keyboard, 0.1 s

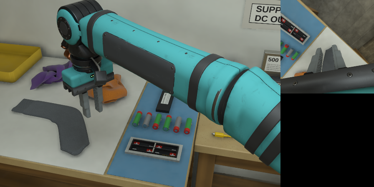R -127 473 645, 0 100 -1, -76 0 -65, 24. Camera 684, -1 55 83, 100 2 0

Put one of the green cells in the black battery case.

> d9 f11 w18 e5
